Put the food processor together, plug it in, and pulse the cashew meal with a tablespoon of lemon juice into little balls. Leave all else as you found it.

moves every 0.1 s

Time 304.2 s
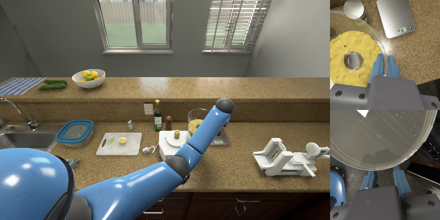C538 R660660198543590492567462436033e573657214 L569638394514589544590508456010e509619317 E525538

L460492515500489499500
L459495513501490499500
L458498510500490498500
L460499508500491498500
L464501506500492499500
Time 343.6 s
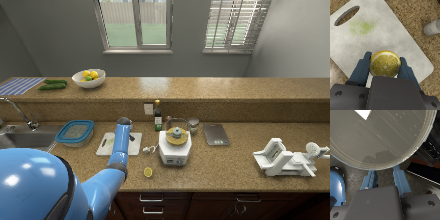C538 R660660198543590492567462436033e573657214 L423692422471589534576500565054e449638322 E525538

L519466504497502502500
L523465504497502502500
L525464503498502501500
L526464502498503501500
L527466501498503501500
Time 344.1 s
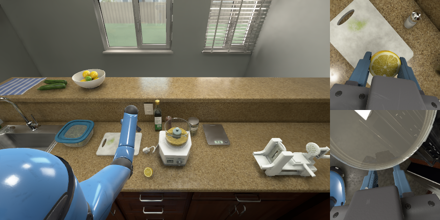C538 R660660198543590492567462436033e573657214 L437673423470590532579506561054e455635325 E525538

L529467500498503501500
L530468499499504500500
L532471497499504500500
L534473496499504500500
L535474496500505500500
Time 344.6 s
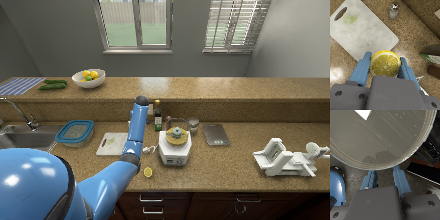C538 R660660198543590492567462436033e573657214 L455656422471590532584507554054e462632328 E525538

L536476495501506500500
L538479494501507500500
L540481493502508500500
L541483493503508499500
L541487493502509499500
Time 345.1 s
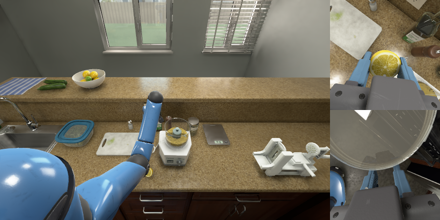C538 R660660198543590492567462436033e573657214 L477645418477589540591505542054e472631327 E525538

L542490492503510499500
L543492491503510499500
L543493491503510499500
L543495490503511498500
L543499489503512498500
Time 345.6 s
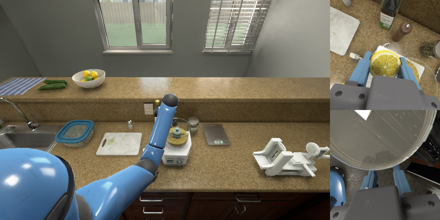C538 R660660198543590492567462436033e573657214 L501642413488587548597501522054e480633323 E525538

L543503488502513498500
L541506486500513498500
L532509486497512500500
L522511487494510500500
L511508492
